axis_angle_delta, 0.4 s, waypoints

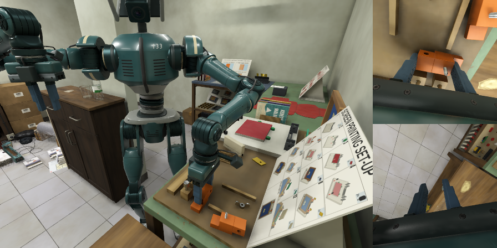R 367 -254 293, 1 0 -100, -1 100 0, 29. L 504 183 43, 0 0 -100, 77 -64 0, 62. Base. Camera 885 87 450, -90 10 -42, 12 99 -1

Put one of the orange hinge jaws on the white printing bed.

right position: 0.0 0.0 0.0; rotation: -0.71 0.22 -0.67 0.3
left position: -2.6 4.7 3.1; rotation: -0.07 0.00 -1.00 6.8; gripper: 5.2
base: 0.0 0.0 0.0
